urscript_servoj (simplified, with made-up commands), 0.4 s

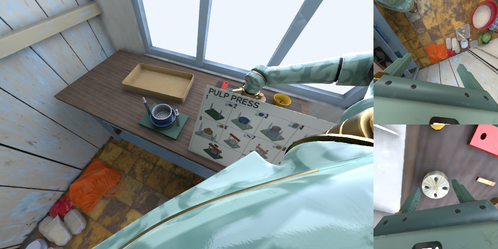R joints 99 83 -120 108 -120 71 -60, 376 -456 44, -1 0 -100, 93 -37 -1, 76. L joints 104 3 70 104 29 137 18, 326 553 330, 0 0 -100, 0 100 0, 110. Torso joints 276. Base. Head -28 58. Camera 152 -33 557, 47 -25 -85, -47 -88 0
right: servoj([1.7245, 1.4489, -2.0958, 1.8897, -2.0982, 1.2476, -1.0500])
right: rq_move(79)
left: servoj([1.8200, 0.0557, 1.2300, 1.8208, 0.5006, 2.3957, 0.3198])
left: rq_move(0)
set_torso([0.276])
set_base([0.000, 0.000, 0.0000])
set_head([-0.4898, 1.0122])

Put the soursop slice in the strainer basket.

right: servoj([1.6914, 1.4500, -2.0637, 1.8903, -2.1062, 1.2483, -1.0471])
right: rq_move(93)
left: servoj([1.8184, 0.0558, 1.2304, 1.8213, 0.5016, 2.3957, 0.3198])
set_base([0.000, 0.000, 0.0004])
set_head([-0.4872, 1.0116])
